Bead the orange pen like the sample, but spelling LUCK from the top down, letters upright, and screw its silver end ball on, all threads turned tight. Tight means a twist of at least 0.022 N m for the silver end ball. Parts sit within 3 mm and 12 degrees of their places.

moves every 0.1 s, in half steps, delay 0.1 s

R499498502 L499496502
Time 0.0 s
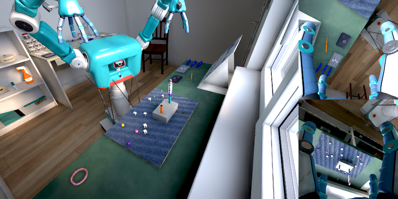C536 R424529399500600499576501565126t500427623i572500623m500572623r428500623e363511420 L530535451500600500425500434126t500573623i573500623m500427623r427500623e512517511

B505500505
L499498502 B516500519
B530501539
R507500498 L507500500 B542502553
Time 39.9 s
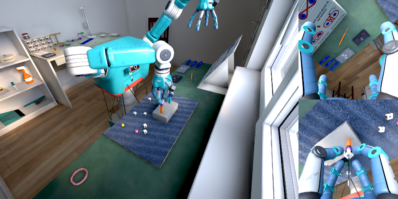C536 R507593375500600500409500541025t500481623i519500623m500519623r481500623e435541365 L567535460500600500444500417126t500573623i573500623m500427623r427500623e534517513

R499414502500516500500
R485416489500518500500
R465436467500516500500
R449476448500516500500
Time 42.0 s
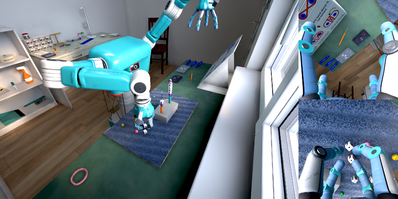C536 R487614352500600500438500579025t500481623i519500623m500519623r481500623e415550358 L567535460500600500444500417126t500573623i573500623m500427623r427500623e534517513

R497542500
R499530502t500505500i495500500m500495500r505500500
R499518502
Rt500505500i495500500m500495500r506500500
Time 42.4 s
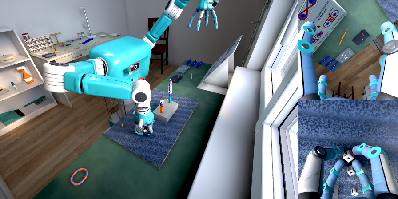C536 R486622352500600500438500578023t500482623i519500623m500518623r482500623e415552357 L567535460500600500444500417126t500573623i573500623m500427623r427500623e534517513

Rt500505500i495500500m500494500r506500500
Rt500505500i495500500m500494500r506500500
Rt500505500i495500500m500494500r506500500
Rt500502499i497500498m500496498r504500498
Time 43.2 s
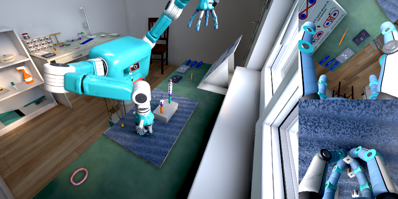C536 R487623352500600500438500578010t500489623i512500623m500512623r489500623e415552357 L567535460500600500444500417126t500573623i573500623m500427623r427500623e534517513

R497492500
R497478500
R500454503500496500500
R504432508498486499500e498476509
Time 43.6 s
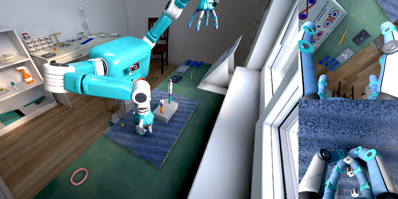C536 R486620352500600500438500578009t500489622i512500623m500511623r489500623e415551358 L567535460500600500444500417126t500573623i573500623m500427623r427500623e534517513

R511416515498480499500e505472511
R518406523500478500500e513470512
R525402531500478500500e524466515
R529402538500478500500
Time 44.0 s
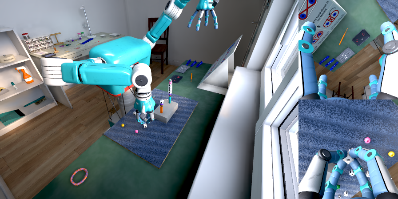C536 R489604355500600500428500570009t500489622i512500623m500511623r489500623e416546360 L567535460500600500444500417126t500573623i573500623m500427623r427500623e534517513

R534408545500478500500
R541414550500478500500
R544422555499478502500
R544436555499478502500
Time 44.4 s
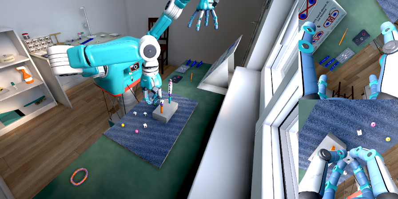C536 R498582366500600500417500555009t500489622i512500623m500511623r489500623e427537365 L567535460500600500444500417126t500573623i573500623m500427623r427500623e534517513

R539454548500478500500
R530474540501478498500
R518488526500482500500
R507494510500492500500
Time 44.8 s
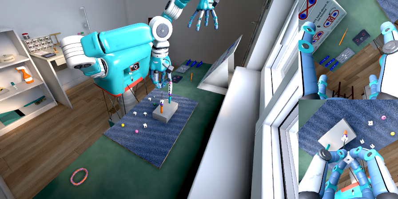C536 R506574376500600500409500541009t500489622i512500623m500511623r489500623e435534369 L567535460500600500444500417126t500573623i573500623m500427623r427500623e534517513

hold
hold
hold
hold
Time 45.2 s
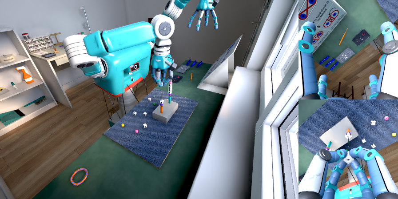C536 R507574376500600500408500539009t500489622i512500623m500511623r489500623e436534369 L567535460500600500444500417126t500573623i573500623m500427623r427500623e534517513

R501512496500498500500
R502524491
R502522494e498506496
R501514498e498500499
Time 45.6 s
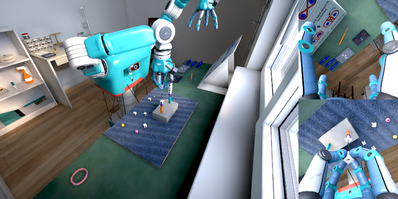C536 R507578375500600500408500538009t500489622i512500623m500511623r489500623e436536368 L567535460500600500444500417126t500573623i573500623m500427623r427500623e534517513

R499510502
R497512500
R498514499
R499516502
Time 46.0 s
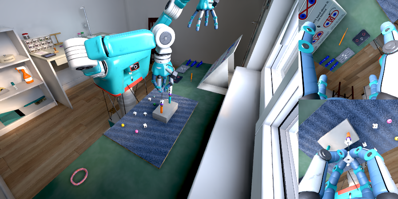C536 R507581375500600500408500538009t500489622i512500623m500511623r489500623e435537367 L567535460500600500444500417126t500573623i573500623m500427623r427500623e534517513

R498524503
R498532503
R498538503
R499540502
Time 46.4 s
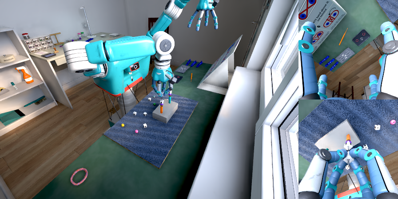C536 R507588375500600500408500538009t500489622i512500623m500511623r489500623e435538366 L567535460500600500444500417126t500573623i573500623m500427623r427500623e534517513

R499528502
R499516502
hold
hold
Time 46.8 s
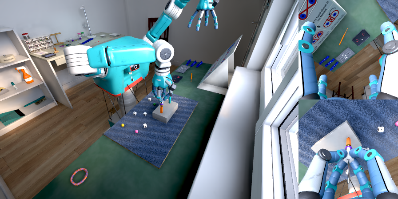C536 R507594375500600500408500538009t500489622i512500623m500511623r489500623e435541365 L567535460500600500444500417126t500573623i573500623m500427623r427500623e534517513

hold
Rt500503498i494500497m500494497r506500497
Rt500499500i499500500m500499500r501500500
R499498502t500499500i501500500m500501500r499500500
Rt500498500i503500500m500503500r497500500
Rt500497500i504500500m500504500r496500500
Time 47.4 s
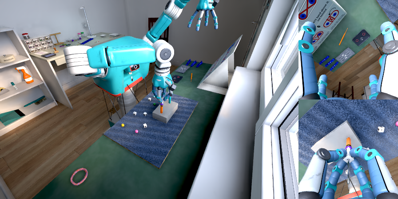C536 R507594375500600500408500538013t500487623i514500623m500513623r487500623e435541365 L567535460500600500444500417126t500573623i573500623m500427623r427500623e534517513

Rt500495500i505500500m500506500r493500500
hold
Rt500497500i503500500r496500500
hold
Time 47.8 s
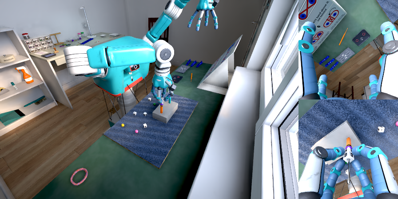C536 R507594375500600500408500538024t500482623i518500623m500519623r481500623e435541365 L567535460500600500444500417126t500573623i573500623m500427623r427500623e534517513

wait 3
R500492500
R500486500
R499470502500506500500
R496452502500518500500
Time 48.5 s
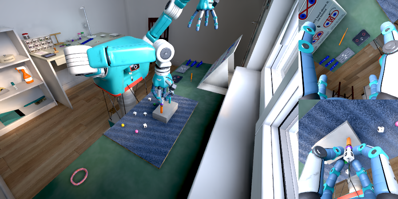C536 R507592375500600500408500539024t500481623i519500623m500519623r481500623e435540365 L567535460500600500444500417126t500573623i573500623m500427623r427500623e534517513

R493432500500526500500
R488414493500528500500e493466520
R470432483500528500500
R445480467500528500500
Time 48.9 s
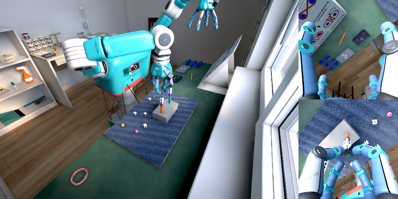C536 R506577374500600500417500555024t500481623i519500623m500519623r481500623e432534368 L567535460500600500444500417126t500573623i573500623m500427623r427500623e534518513

R432530458500528500500
R441566462500528500500
R457584474500528500500
R467592478499528502500
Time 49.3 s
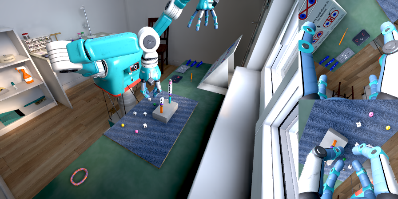C536 R493586366500600500431500572024t500481623i519500623m500519623r481500623e419540363 L567535460500600500444500417126t500573623i573500623m500427623r427500623e534518513

R473592483500526500500
R479588487500528500500e481522489
R484572491500528500500
R489550495500528500500
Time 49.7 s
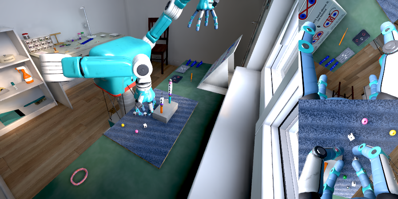C536 R488606362500600500447500585024t500481623i519500623m500519623r481500623e415545360 L567535460500600500444500417126t500573623i573500623m500427623r427500623e534517513

R492530497500522500500
hold
hold
hold
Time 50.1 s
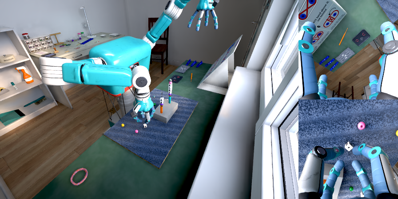C536 R486612361500600500458500591024t500481623i519500623m500519623r481500623e414546359 L567535460500600500444500417126t500573623i573500623m500427623r427500623e534517513

R497520500500502500500
R496542499500504500500
R496546499
R499538502t500503500i496500500m500495500r505500500
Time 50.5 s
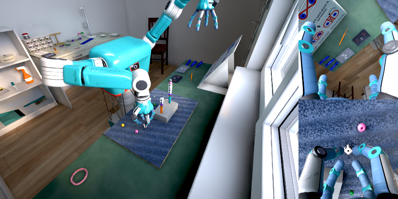C536 R486617361500600500460500591024t500481623i519500623m500519623r481500623e414548359 L567535460500600500444500417126t500573623i573500623m500427623r427500623e534517513

R499524502t500504500i495500500
R500510500i495500500m500494500r506500500
Rt500504501i495500500m500494500r506500500
Rt500504501i495500500m500494500r506500500
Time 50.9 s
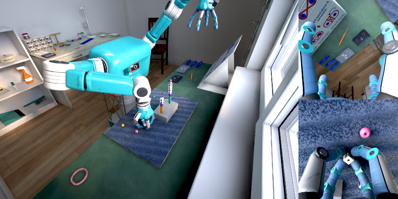C536 R486623361500600500460500591017t500485623i515500623m500515623r485500623e415550358 L567535460500600500444500417126t500573623i573500623m500427623r427500623e534517513

Rt500505500i495500500m500494500r506500500
Rt500502499i498500499m500497499r503500499
Rt500505497i493500496m500492496r508500496
Rt500508495i488500493m500488492r512500492
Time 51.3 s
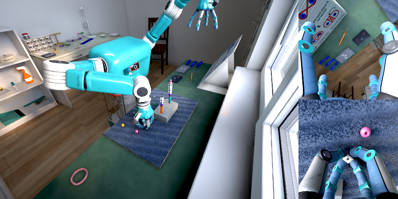C536 R486622361500600500459500591011t500487624i513500624m500512624r488500624e415550358 L567535460500600500444500417126t500573623i573500623m500427623r427500623e534517513

Ri488500493m500488493r512500493
hold
R497498500i489500494
R497486500
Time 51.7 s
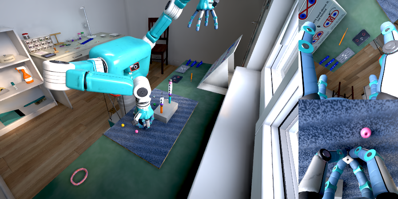C536 R486623361500600500460500591009t500488623i512500623m500511623r489500623e415550358 L567535460500600500444500417126t500573623i573500623m500427623r427500623e534517513

R499470502500498500500
R505446506500486500500
R510428510500474500500e500474510
R515414513500468500500e508468513
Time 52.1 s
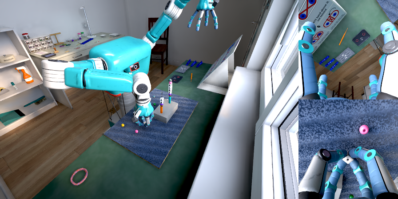C536 R487617362500600500456500590009t500488623i512500623m500511623r489500623e415548359 L567535460500600500444500417126t500573623i573500623m500427623r427500623e534517513

R518404516500466500500
R523402519500466500500
R528404523500466500500
R534408525500468500500
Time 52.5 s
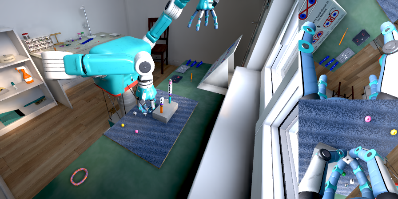C536 R492594366500600500432500574009t500488623i512500623m500511623r489500623e420540362 L567535460500600500444500417126t500573623i573500623m500427623r427500623e534517513

R539414528500468500500
R544426535498466499500
R546442536498466499500e553474526
R540462530500468500500
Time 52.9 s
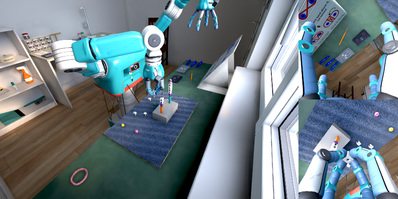C536 R500579371500600500418500557009t500488623i512500623m500511623r489500623e428536366 L567535460500600500444500417126t500573623i573500623m500427623r427500623e534517513

R531480522500470500500
R516492512500482500500
R504496505500494500500
hold
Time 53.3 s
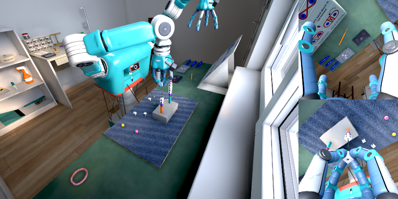C536 R507574376500600500408500539009t500488623i512500623m500511623r489500623e435534369 L567535460500600500444500417126t500573623i573500623m500427623r427500623e534517513

hold
R498510496
R500524493
R499524494500498500500
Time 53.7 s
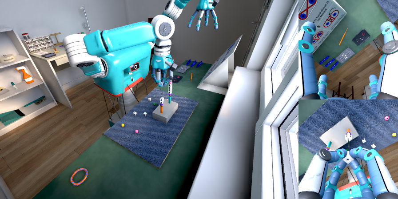C536 R507575376500600500408500539009t500488623i512500623m500511623r489500623e435534369 L567535460500600500444500417126t500573623i573500623m500427623r427500623e534517513

R498516499
R499510502
R499512502
R499516502
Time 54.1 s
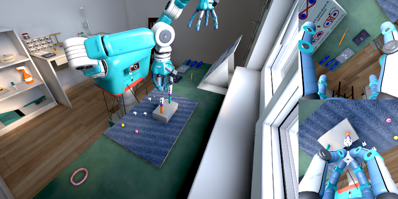C536 R507580375500600500407500538009t500488623i512500623m500511623r489500623e435536368 L567535460500600500444500417126t500573623i573500623m500427623r427500623e534517513

R499520502
R498528503
R498536503
R499530502
